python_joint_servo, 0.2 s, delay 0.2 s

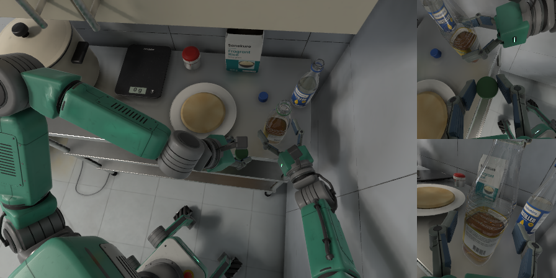R joints 129 0 21 89 -70 45 -149, 651 32 76, 46 87 -17, 88 -47 0, 88. L joints 140 22 59 113 91 46 69, 521 51 112, 59 -26 -76, -40 -92 0, 36. Torso joints 77. Camera 360 -57 736, 19 30 -93, 70 -71 -9
right.servo_j([2.258, -0.003, 0.365, 1.555, -1.224, 0.779, -2.598])
right.gripper.move(0.088)
left.servo_j([2.440, 0.383, 1.025, 1.977, 1.582, 0.808, 1.207])
left.gripper.move(0.036)
torso.move(0.077)

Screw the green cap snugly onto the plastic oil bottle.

right.servo_j([2.240, -0.030, 0.372, 1.512, -1.215, 0.765, -2.584])
left.gripper.move(0.026)
